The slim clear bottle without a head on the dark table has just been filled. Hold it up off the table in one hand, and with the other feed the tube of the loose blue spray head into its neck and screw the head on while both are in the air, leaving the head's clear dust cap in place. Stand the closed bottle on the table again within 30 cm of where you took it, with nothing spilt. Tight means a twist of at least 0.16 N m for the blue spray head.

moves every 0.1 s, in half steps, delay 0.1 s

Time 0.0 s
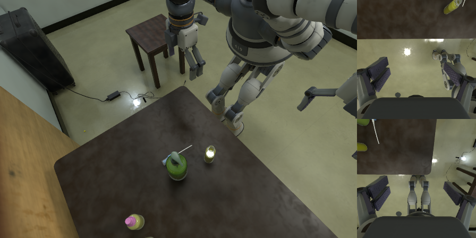C559 R503610363500600500441500581120e487565427 L580593294500600500441500581120e552554353

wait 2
L500504503503498498500
L503512508508494491500e500500500
L504518512515492486500e500500503
L505524516517488479500e498500501
L508526519519486472500e496504501
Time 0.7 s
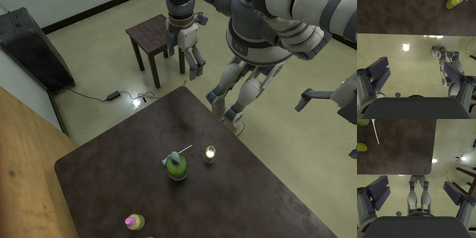C559 R503610363500600500441500581120e487565427 L580596296507600507438499578120e552554353

L510528523520484464500e496504501
L512526521519484457500e496504501
L512522519516486449500e495504504
L511516511510490441500e494504505
L507510502502496435500e492506506
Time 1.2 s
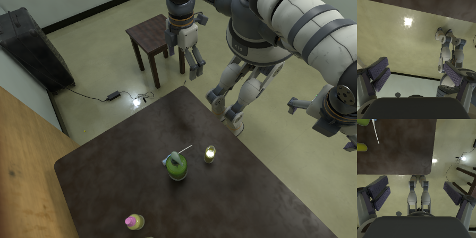C559 R503610363500600500441500581120e487565427 L583602301539589524429512570120e551555354

L499500488491504431500e491506507
L486494473480512429500e491506507
L467488457465522433500e492504509
L441488444456532443500e492506509
L413494441448538459500e494506505
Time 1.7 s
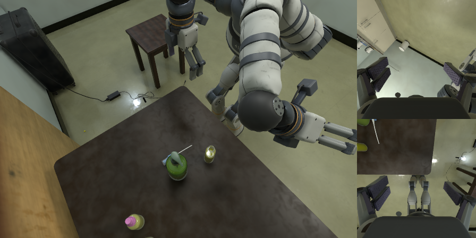C559 R503610363500600500441500581120e487565427 L579602295583555507456559568120e549557355

L391506448448538479500e501502494
L379522465453532501500e509498483
L378534487464522523500e518496468
L387538508476506541500e528494455
L399528523486492554500e537494443
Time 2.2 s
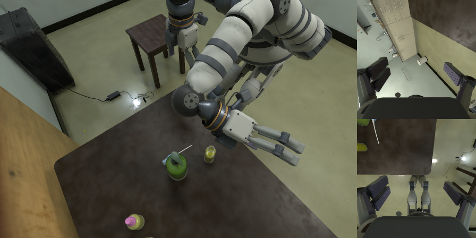C559 R503610363500600500441500581120e487565427 L551606287583545467473584548120e549558353

L413512532494478561500e543496438
L428494534500472561500e546498439
L441480531507470558500e548502442
L453476527514474553500e546504446
L458482528521484547500e540508451
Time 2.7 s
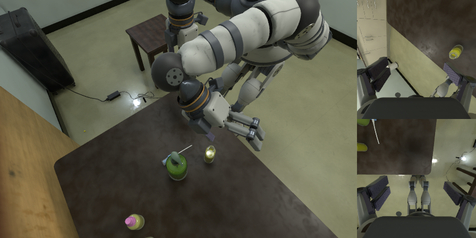C559 R503610363500600500441500581120e487565427 L531606294557579478429561535120e558558339

L458490528526500540500e534510458
L453500531527518535500e527514463
L449504532526532530500e522516470
L447506536525540529500e517516474
L449502535521542527500e516514478
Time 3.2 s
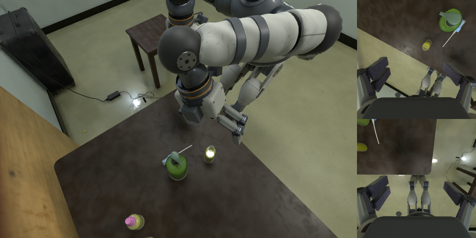C559 R503610363500600500441500581120e487565427 L520604302529595492420528553120e565560329

L455498533517542525500e515512480
L458494531514538525500e512512483
L465490527510532523500e513512485
L472488522508526519500e510510487
L480488516504520515500e511506491
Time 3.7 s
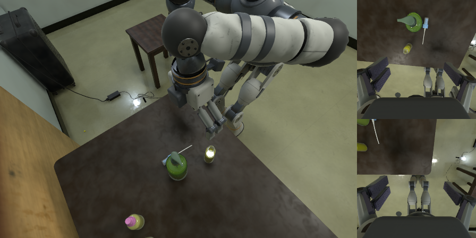C559 R503610363500600500441500581120e487565427 L509603309507600498437506578120e568563325

L484492512504514512500e507504492
L491496507503508508500e503504495
hold
hold
hold
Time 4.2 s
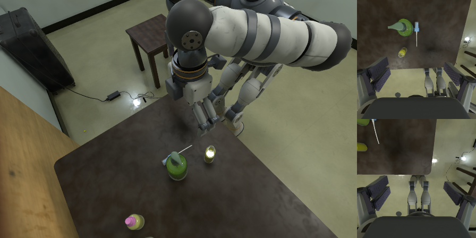C559 R503610363500600500441500581120e487565427 L507601312500600500445500583120e570564323

R490506513500516500460 L500530500500500500460
R477512526500532500460 L500566500500500500460
R465516540498548501460 L500600500500500500460
R459518548500558500500 L500614500e518544465
R455522553500566500460 L500618500500500500460e515550468
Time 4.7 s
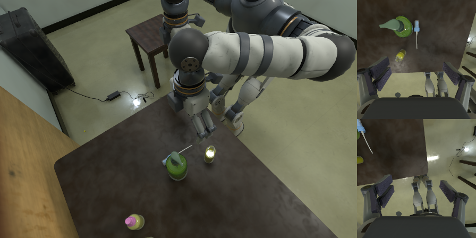C559 R498612369499600499461501592096e483565432 L506615312500600500444500583109e572568320

R452524555502568499460 L500610500500500500460e510546474
R452524555502570499464 L500584500500500500460e506536482
R452522555502568499500 L503558500500500500460e504522489
R458520550502562499500 L500530500500500500460
R463518544502554499500 L500512500500500500460
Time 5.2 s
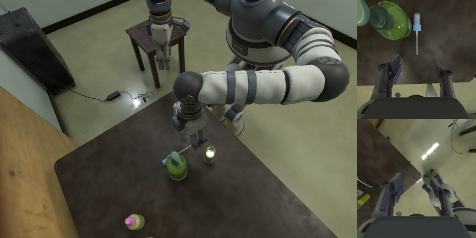C559 R486618382500600499519501598056e476565448 L507636312500600500444500583065e574578314

R472514532502540499500 L500502500500500500470
R482510522501526502500
R491504512501514502500
R497502505
hold
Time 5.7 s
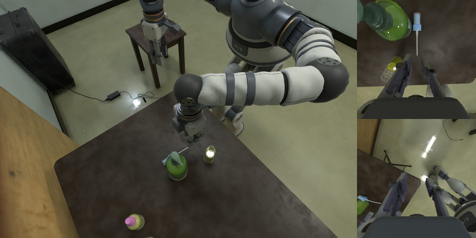C559 R481620389500600500544500590044e474565456 L507637312500600500444500583024e574578314

hold
hold
L496520498
L492542496500500503500
L489556496
L491556495
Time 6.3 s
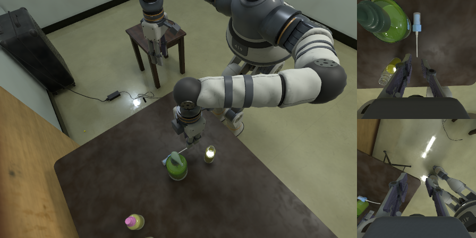C559 R481621389500600500544500590044e474565456 L506641311500600500444500583024e573580314

L493552498500498500500
L497548500e493526495
L500538500
L500530500
L499516498
